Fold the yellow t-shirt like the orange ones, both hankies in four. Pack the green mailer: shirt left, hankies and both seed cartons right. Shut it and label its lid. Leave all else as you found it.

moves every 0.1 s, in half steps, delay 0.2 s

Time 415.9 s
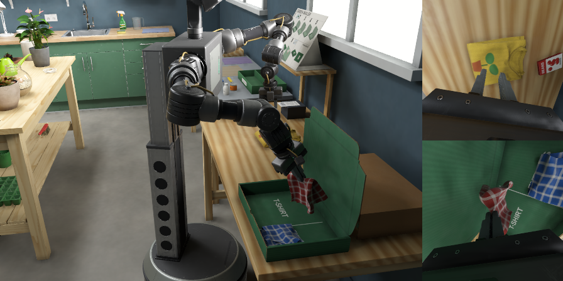C524 R572667539550584519430552451003e478592517 L571674720509600501598492480028e588575766

R524514467509520494500e504500499
R524514467509522494500
R526514468509522492500
R526516466509522492500
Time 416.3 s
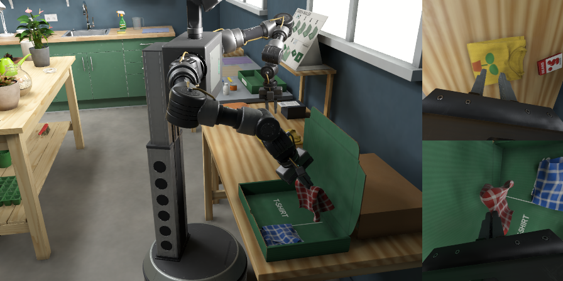C524 R576670533556581517427558463003e478593517 L571674720509600501598492480028e588575766

R526514466509520492500
R523514471507518493500
R520512476507516494500
R516510478505514495500
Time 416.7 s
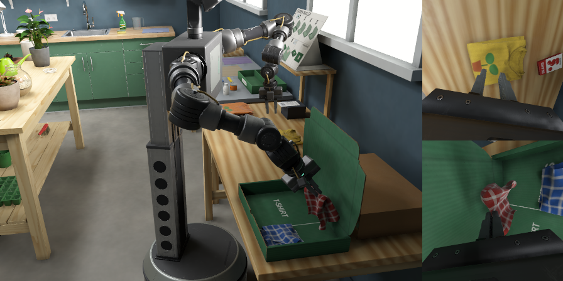C524 R582674525563577513426564479003e481595518 L571674720509600501598492480028e588575766

R513508483504512497500
R510506488504508497500
R508504490504506497500
hold
